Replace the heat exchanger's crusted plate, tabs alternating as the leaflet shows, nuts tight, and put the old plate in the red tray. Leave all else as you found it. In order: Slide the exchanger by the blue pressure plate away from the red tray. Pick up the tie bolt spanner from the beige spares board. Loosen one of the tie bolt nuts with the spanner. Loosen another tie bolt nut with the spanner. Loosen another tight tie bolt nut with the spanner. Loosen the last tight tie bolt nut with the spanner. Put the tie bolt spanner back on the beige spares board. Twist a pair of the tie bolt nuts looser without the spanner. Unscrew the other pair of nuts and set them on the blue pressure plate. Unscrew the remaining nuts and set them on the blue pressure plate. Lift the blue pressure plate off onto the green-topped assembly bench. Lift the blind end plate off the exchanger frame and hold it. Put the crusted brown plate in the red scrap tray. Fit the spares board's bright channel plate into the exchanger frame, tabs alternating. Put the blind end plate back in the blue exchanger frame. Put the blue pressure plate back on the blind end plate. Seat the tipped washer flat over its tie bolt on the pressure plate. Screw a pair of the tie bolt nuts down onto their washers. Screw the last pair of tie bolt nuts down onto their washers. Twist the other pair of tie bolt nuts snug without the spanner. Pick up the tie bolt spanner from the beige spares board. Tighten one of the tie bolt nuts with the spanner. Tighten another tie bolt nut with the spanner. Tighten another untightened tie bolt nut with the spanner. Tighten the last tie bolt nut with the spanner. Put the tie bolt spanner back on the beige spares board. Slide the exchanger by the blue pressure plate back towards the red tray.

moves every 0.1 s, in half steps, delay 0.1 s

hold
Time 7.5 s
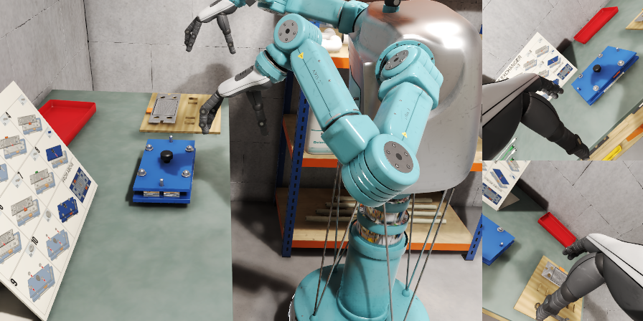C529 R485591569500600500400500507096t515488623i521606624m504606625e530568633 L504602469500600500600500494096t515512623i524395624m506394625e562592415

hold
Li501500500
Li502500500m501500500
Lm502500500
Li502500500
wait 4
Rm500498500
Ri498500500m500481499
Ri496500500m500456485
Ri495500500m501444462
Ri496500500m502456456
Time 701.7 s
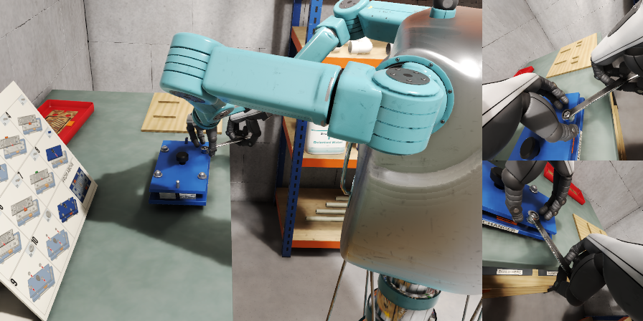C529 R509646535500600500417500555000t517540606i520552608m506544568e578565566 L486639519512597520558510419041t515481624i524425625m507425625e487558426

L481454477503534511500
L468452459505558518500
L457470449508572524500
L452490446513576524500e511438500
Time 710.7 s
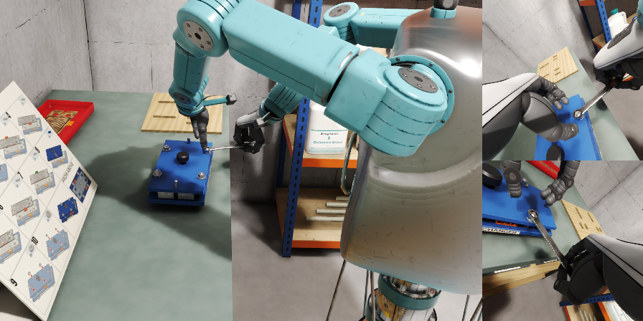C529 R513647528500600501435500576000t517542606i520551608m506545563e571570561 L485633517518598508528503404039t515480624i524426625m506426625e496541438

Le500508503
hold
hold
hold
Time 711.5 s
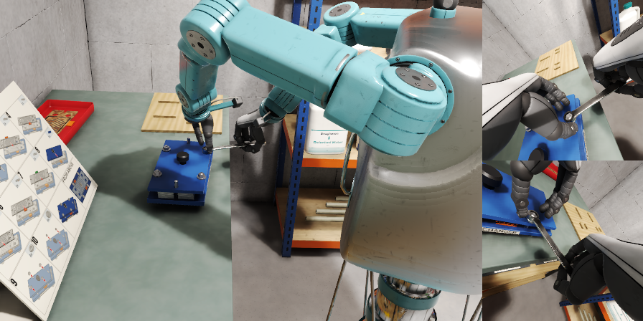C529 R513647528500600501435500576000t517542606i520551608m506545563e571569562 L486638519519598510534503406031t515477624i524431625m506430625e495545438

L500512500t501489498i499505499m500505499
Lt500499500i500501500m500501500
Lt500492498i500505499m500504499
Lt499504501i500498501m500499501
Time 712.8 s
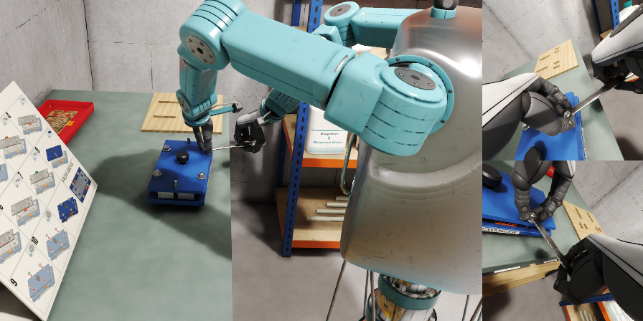C529 R513647528500600501435500576000t517542606i520551608m506545563e571570562 L486640519519598510534504406016t515469625i524438626m506437625e495546438

Lt501494498i499504499m500502499
Lt500496499i500503499m500501499
Lm500502499
Lt500498500
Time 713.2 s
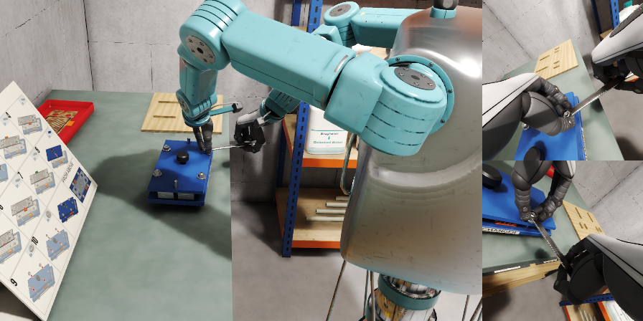C529 R513647528500600501435500576000t517542606i520551608m506545563e571570562 L486640519519598510534503406015t515468624i524439625m506438625e495546438

hold
Li499502500m500501500
R500496500 L500498500t500498499i499501500
R500494500 L500494500t500499499
R500490500 L500490500
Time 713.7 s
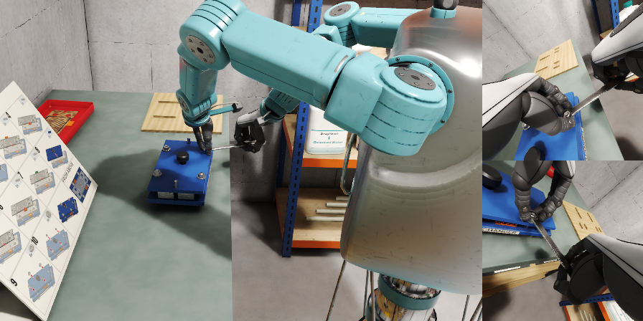C529 R513646528500600501435500576000t517542606i520551608m506545563e571569562 L486639519519598510534503406015t515468624i524439626m506437625e495546438

R500486500 L500486500t500499500m500501500
R500482500 L500482500t500498500
R500478500 L500478500t500496499i500502499
R500474500e500480503 L499474499t500497499
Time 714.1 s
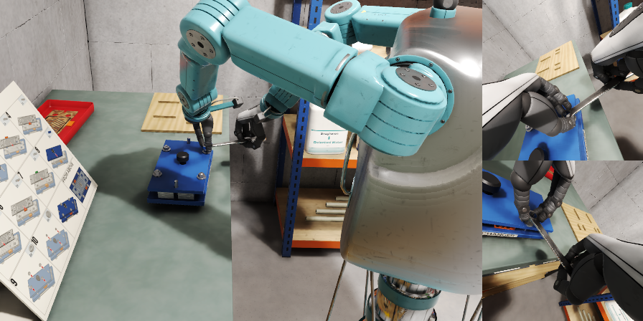C529 R513643528500600501435500576000t517542606i520551608m506545563e572568562 L486636519519598510534503406015t515469624i524439626m506438625e495543438

R500474500e500478503 L499474499
R500482500 L500484500t500498500i500501500
Lt501497500i500502500m500502499
R500500500 Lt501496499
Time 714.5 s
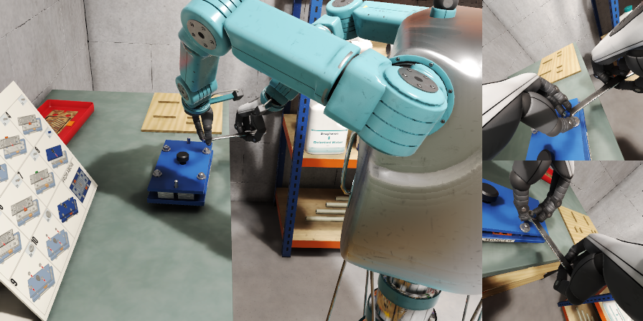C529 R513639528500600501435500576000t517542606i520551608m506545563e572565563 L486632519519598510534503406015t515469624i524439626m506438625e496540437

L500500500
Lt500497499
Lt500498500m500501500
R500498497 L500500497503500500500t500499500i500501500
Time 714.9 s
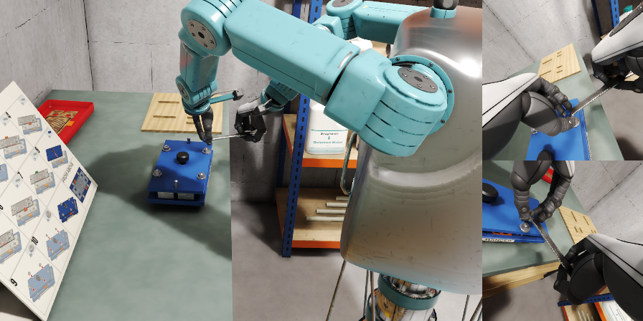C529 R513639528500600501435500576000t517542606i520551608m506545563e572565563 L486632519519598510534503406015t515468624i524439626m506438625e496540437

R495492487500494500500 L497498480508494497500
R491486475500488500500 L496498461517488494500
R489482468500484500500 L496496452521486492500
R491482469500482500500 L500498450520486494500e460518426
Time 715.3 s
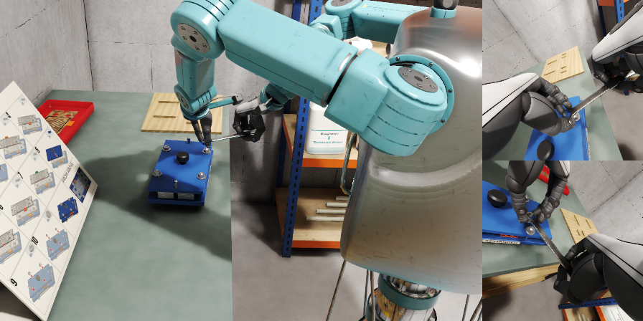C529 R512637524500600501430500571000t517542606i520551608m506545563e570564562 L486632513521595521540511409015t515469624i524439626m506438625e490540428

R488490478499476501500 L501500455511478497500e479498450
R484502485500468500500e503494503 L502502458499468499500e501476484
R483508489500464500500e504494504 L502504460493464499500t500499500
R481508488500464500500e504496504 L500508459491464497500e510472504
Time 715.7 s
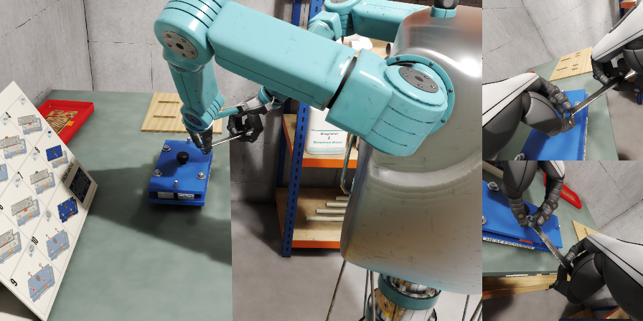C529 R509637520500600501417500555000t517542606i520551608m506545563e570562562 L486632504517595528558513420015t515469624i524439626m506438625e488537422

R477506487499464501500e503494503 L499504458491464497500e504478498
R477508484500464500500 L500504456491464497500e503486494
R474508484500464500500 L502506458493464496500e500490492
R472506480500464500500 L500504462493464496500e498498493
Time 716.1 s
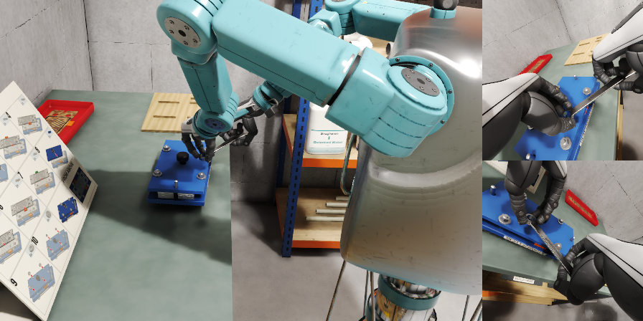C529 R504638517500600501405500532000t517542606i520551608m506545563e570561561 L486633495512596527577508437016t515469625i524439626m506438625e489534421

R471508478499466501500 L500504459493464496500e494504486
R471506478499468501500 L502504460494468497500e492506485
R481502485500478500500 L499504475496480499500e493510487
L500502492e499504499
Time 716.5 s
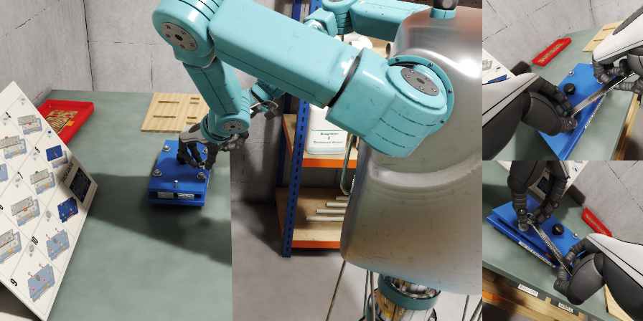C529 R499639513500600501401500511000t517542606i520551608m506545563e568560560 L485634488509596525589504454016t515469625i524439626m506438625e488536418

hold
hold
hold
R501506499499504501500 L500510500503504497500
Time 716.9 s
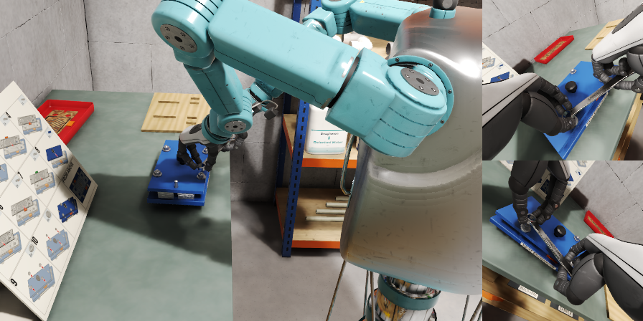C529 R499639513500600501401500510000t517542606i520551608m506545563e568560560 L486634488508597525589504455016t515469625i524439626m506438625e488536418

R504512498500506500500e500508500 L499518501507506496500e481536474
R504512498500506500500e499512499 L497520500507504496500e478544468
R503510497 L499516499506502497500e484538474
R501506499 Le493520487
